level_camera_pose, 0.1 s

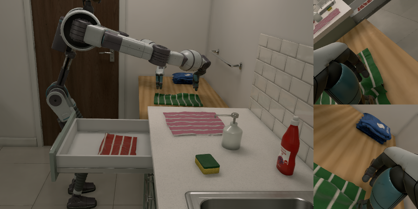R 333 619 2201, 0 100 1, 1 -1 100, 44, tips 21 26 153, 30 91 154, 6 91 154. L 45 619 2203, 1 100 -1, 0 1 100, 44, tips 21 -26 153, 30 -90 154, 6 -90 154. Base. Camera 1503, 2 33 94, 100 -5 0
R583655800500600501501499600044t500500500i500500500m500500500 L511655801501600499500501600044t500500500i500500500m500500500 B500500500

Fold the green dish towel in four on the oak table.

R583656799500600501501499600044 L512656800501600499500501600044
